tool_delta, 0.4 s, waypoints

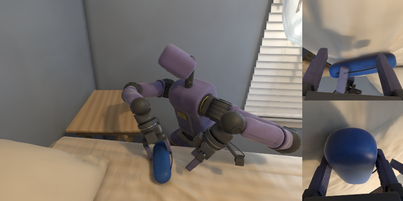R 32 437 467, 40 84 -37, 91 -42 2, 58. L 134 424 426, -49 87 11, -42 -12 -90, 68. Camera 1172, 0 45 89, 100 0 0

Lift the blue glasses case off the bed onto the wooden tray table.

R494503487485493506490 L500500500
